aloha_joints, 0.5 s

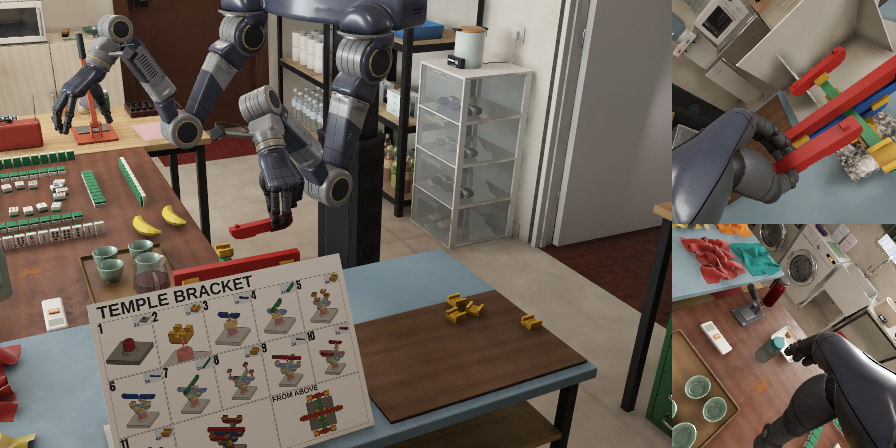R joints 11 45 4 104 7 -113 -11, 521 -281 318, 0 0 -100, 100 0 0, 96, tips 15 -12 123, 21 106 124, 4 106 125, -13 107 122, -28 104 102. L joints -6 25 3 111 -41 -114 46, 443 295 228, 0 2 -100, -39 -92 -2, 13, tips 15 -33 124, 23 -61 126, 6 -61 125, -10 -43 56, -22 -42 51. Torso joints 686. Base. Camera 1340 1281 837, -67 -61 -42, -68 73 1
[-0.104, 0.431, 0.054, 1.934, -0.720, -1.993, 0.794, 0.14, 0.015, -0.033, 0.124, 0.023, -0.061, 0.126, 0.006, -0.061, 0.125, -0.010, -0.043, 0.056, -0.022, -0.042, 0.051, 0.201, 0.784, 0.073, 1.815, 0.119, -1.968, -0.188, 1.00, 0.015, -0.012, 0.123, 0.021, 0.106, 0.124, 0.004, 0.106, 0.125, -0.013, 0.107, 0.122, -0.028, 0.104, 0.102, 0.686, 0.000, 0.000, 0.000]

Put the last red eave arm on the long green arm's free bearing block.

[-0.215, 0.524, 0.019, 1.689, -0.719, -1.951, 1.000, 0.01, 0.016, -0.048, 0.119, 0.022, -0.052, 0.123, 0.006, -0.053, 0.122, -0.011, -0.044, 0.055, -0.021, -0.041, 0.052, 0.201, 0.784, 0.074, 1.817, 0.119, -1.970, -0.187, 1.00, 0.015, -0.012, 0.123, 0.021, 0.106, 0.124, 0.004, 0.106, 0.125, -0.013, 0.107, 0.122, -0.028, 0.104, 0.102, 0.686, 0.000, 0.000, 0.000]
